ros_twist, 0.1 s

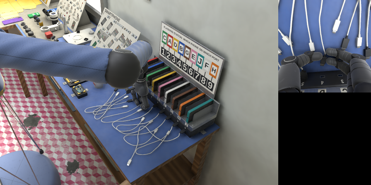R 740 -384 2, 4 0 -100, 18 98 1, 9, tips 0 -18 158, 15 13 159, -15 16 160. Base. Camera 107 -1206 1001, 45 60 -66, 81 -59 1

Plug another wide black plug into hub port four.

twist: {linear: {x: 0.000, y: 0.000, z: 0.000}, angular: {x: 0.00, y: 0.00, z: 0.00}}
gripper: {position: 0.011}
thumb: {thumb_x: 0.000, thumb_y: 0.000, thumb_z: 0.000}
index: {index_x: 0.000, index_y: -0.014, index_z: -0.001}
middle: {middle_x: 0.000, middle_y: 0.000, middle_z: 0.000}
cmd_vel: {linear: {x: 0.000, y: 0.000}, angular: {z: 0.00}}
